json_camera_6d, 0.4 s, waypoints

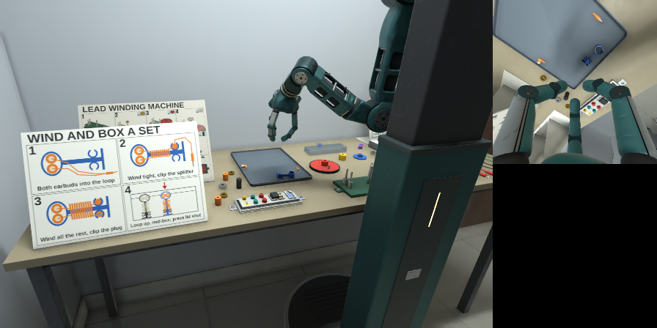R 106 -98 982, -16 89 43, 37 46 -81, 30, tips 0 -23 152, 20 12 152, -20 12 153. Base. Camera 468, 1 -92 -40
{"arm": {"position": [0.106, -0.098, 0.982], "rotation": [0.913, -0.028, 0.407, 0.374, 0.456, -0.808], "gripper": 0.030, "thumb": [0.000, -0.023, 0.152], "index": [0.020, 0.012, 0.152], "middle": [-0.020, 0.012, 0.153]}, "base": [0.000, 0.000, 0.000]}

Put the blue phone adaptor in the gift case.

{"arm": {"position": [0.150, -0.129, 1.055], "rotation": [0.986, 0.167, 0.001, -0.079, 0.468, -0.880], "gripper": 0.030, "thumb": [0.000, -0.023, 0.152], "index": [0.020, 0.012, 0.152], "middle": [-0.020, 0.012, 0.152]}, "base": [0.000, 0.000, 0.000]}
